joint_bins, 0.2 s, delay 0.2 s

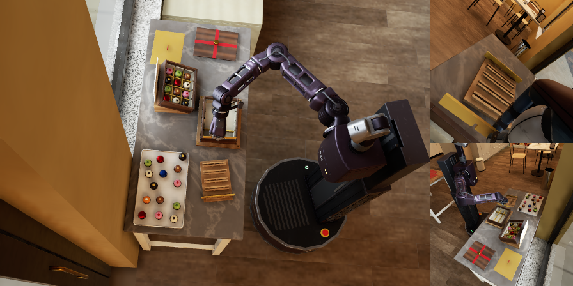R joints 89 66 -100 97 120 -53 -57, 476 -221 909, 4 4 -100, 27 96 4, 0, tips 13 34 105, 14 46 106, 5 37 58, -9 35 51, -18 33 47. Torso joints 625. Base. Camera 760 400 2683, -14 -32 -94, -98 20 8

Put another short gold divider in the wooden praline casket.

122 139 133 120 135 123 111 0 128 128 128 128 128 128 128 128 128 128 128 128 128 128 128 128 128 128 128
